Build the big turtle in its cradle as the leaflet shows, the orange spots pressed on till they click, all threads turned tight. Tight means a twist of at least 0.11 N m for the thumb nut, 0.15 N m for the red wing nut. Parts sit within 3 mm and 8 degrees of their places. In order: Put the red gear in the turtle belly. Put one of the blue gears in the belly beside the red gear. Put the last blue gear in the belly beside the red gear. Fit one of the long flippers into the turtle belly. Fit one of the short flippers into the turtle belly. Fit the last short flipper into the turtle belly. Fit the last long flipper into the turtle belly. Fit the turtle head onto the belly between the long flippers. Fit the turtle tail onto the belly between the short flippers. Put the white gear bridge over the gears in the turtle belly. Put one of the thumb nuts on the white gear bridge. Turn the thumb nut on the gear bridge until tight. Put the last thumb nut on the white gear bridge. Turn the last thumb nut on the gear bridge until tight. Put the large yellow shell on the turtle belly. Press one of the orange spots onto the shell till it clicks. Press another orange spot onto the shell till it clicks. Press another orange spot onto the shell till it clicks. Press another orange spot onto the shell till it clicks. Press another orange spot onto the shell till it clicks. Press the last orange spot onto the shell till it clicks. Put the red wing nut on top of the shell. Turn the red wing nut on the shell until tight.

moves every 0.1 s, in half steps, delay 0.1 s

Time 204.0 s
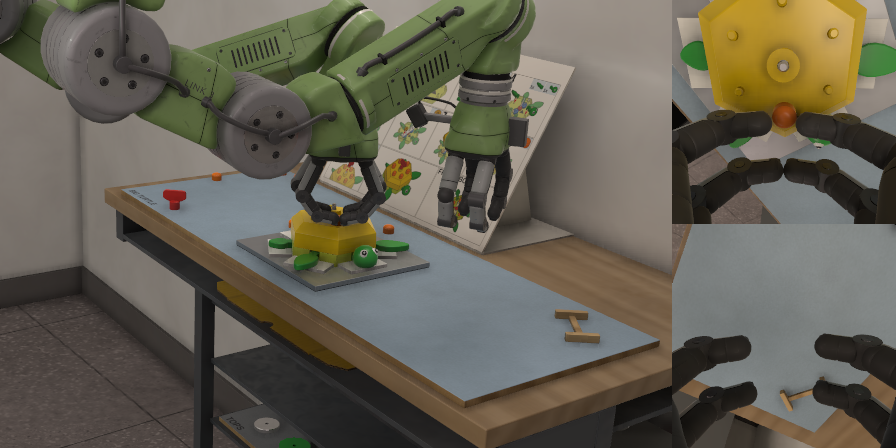C519 R544604551500600500538500593040t519472631i518528631m482528631r482472631e480569518 L504616587500600500600500508016t518515630i518484630m482492629r482508630e429573585

L533460551500440500500i500496501m500490501r500510501
L543480568500424500500i500499501m500491501r500509501
L545502577500418500500
L544514581500416500500
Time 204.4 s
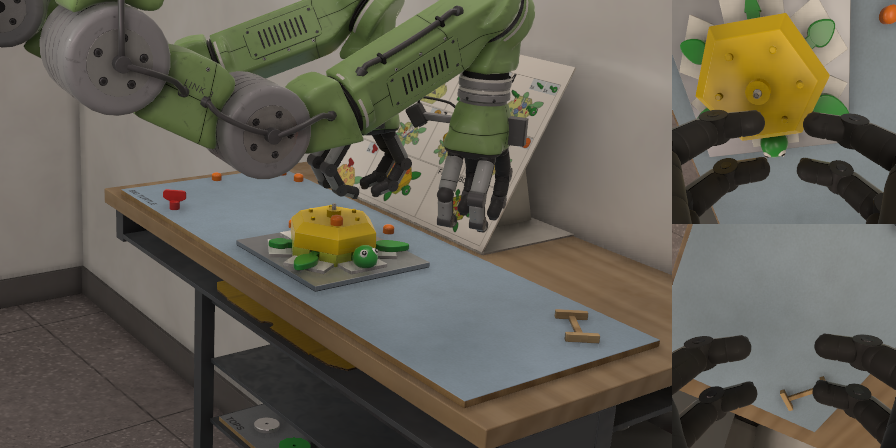C519 R544604551500600500538500593040t519472631i518528631m482528631r482472631e480569518 L512611599500600500586500551024t518520630i518480630m482482630r482518630e437568588

L542520578501418498500
L540524580501418498500
L538528579501418498500
L536534579503420497500
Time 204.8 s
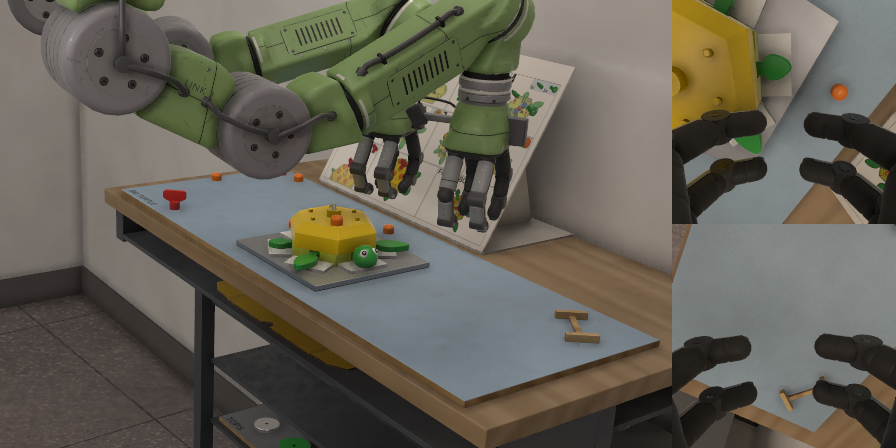C519 R543604551500600500538500593040t519472631i518528631m482528631r482472631e480569518 L522616617499600499539501592023t518520630i518481631m482481630r482519630e448566596

L532542571503428497500
L519540549501452496500
L508532523501476496500
L500518506501490498500
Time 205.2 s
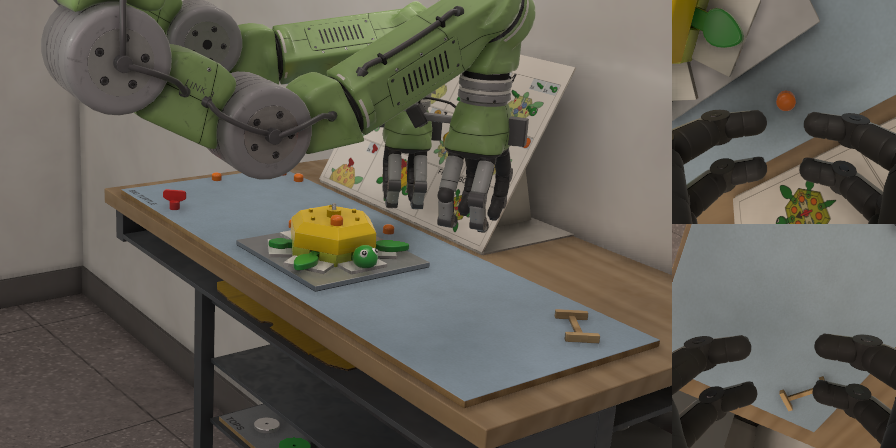C519 R544604551500600500538500593040t519472631i518528631m482528631r482472631e479569518 L529625630499600500494500600023t518520630i518481631m482481630r482519630e455561605

L496506499
hold
hold
L499510498e500514500
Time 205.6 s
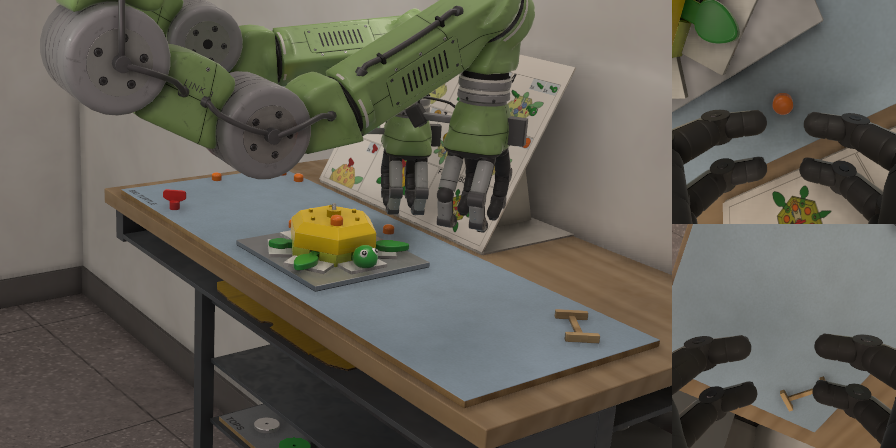C519 R543604551500600500538500593040t519472631i518528631m482528631r482472631e480569518 L528626630500600500493500600023t518520630i518481631m482481630r482519630e455561605

L499522498
L497526497
L499522498501500498500
L496522499
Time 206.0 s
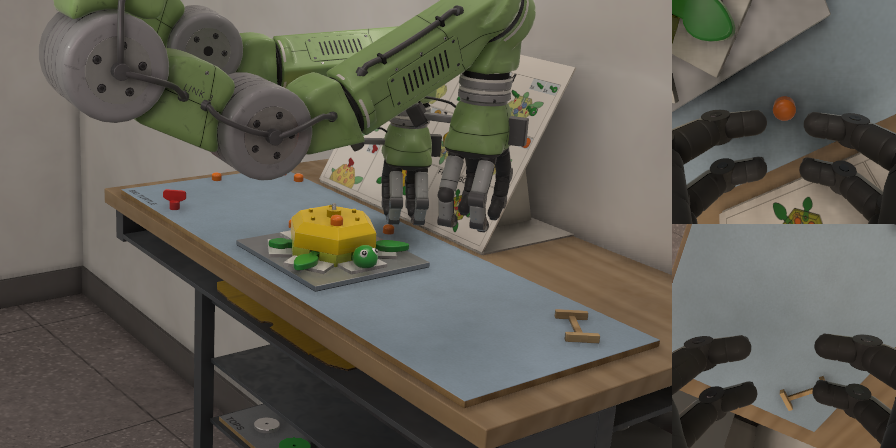C519 R544604551500600500538500593040t519472631i518528631m482528631r482472631e480569518 L529630629500600500493500600023t518520630i518481631m482481630r482519630e455563604

L498514499
hold
hold
hold
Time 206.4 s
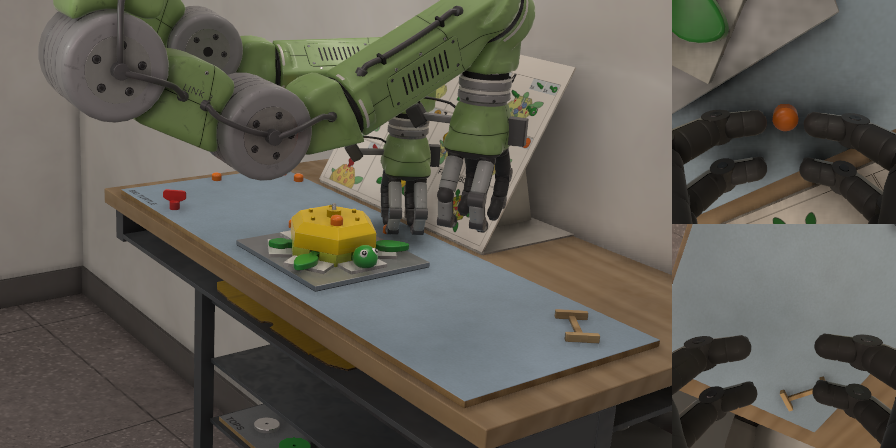C519 R544604551500600500538500593040t519472631i518528631m482528631r482472631e480569518 L529633629500600500493500600023t518520630i518481631m482481630r482519630e455564604

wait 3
L496498499
hold
hold
Lt500496500i500503500m500502500r500497500
Lt500494500i500505500m500505500r500495500
Li500505500
Lt500496500i500505500m500505500r500495500
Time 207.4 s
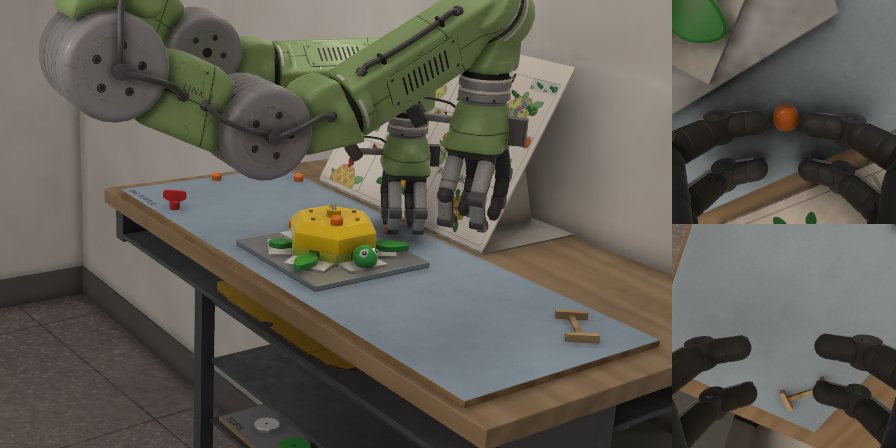C519 R544604551500600500538500593040t519472631i518528631m482528631r482472631e480569518 L529633629500600500493500600018t518517630i518483631m482482630r482517630e455564604

Li500505500m500505500r500495500
Lt500498500i500502500m500505500r500495500
Lt500500499i500504498m500503498r500497498
Lt500497497i500508495m500505496r500495496
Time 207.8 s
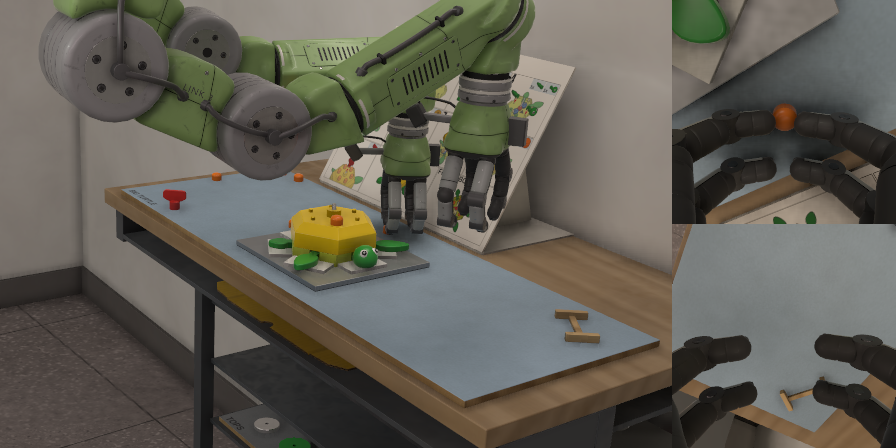C519 R543604551500600500538500593040t519472631i518528631m482528631r482472631e480569518 L529633629500600500493500600011t518514631i518486631m482489630r482511630e455564604

Lt500495496i500511493m500508494r500492494
Lm500506496
Lt500492496i500512494m500506498r500494498
hold
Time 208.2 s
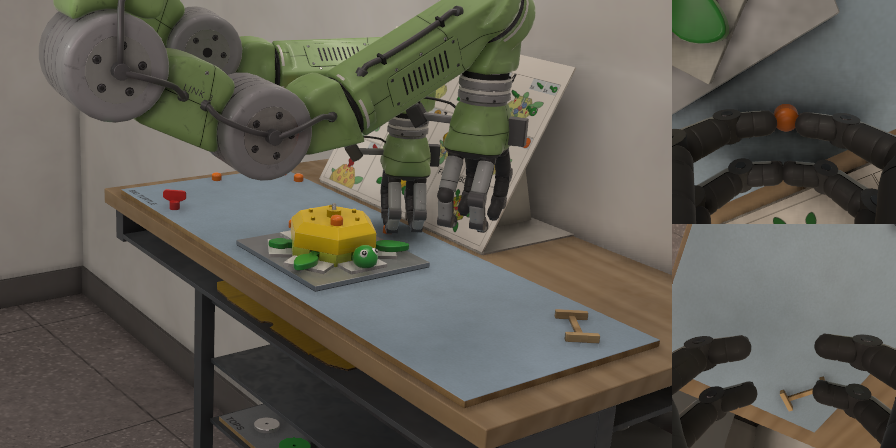C519 R544604551500600500538500593040t519472631i518528631m482528631r482472631e480569518 L529633629500600500493500600011t518514630i518487630m482493626r482506626e455564604

Li500513494
Lt500492496
L496496499
L496484499
